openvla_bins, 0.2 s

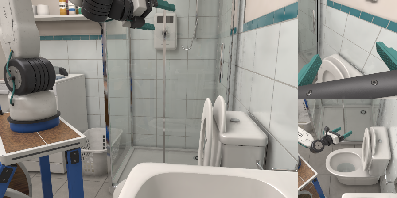R 40 -273 793, 84 -1 55, 53 -26 -81, 110. Camera 1117, -1 -98 -21

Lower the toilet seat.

161 140 139 105 136 136 255
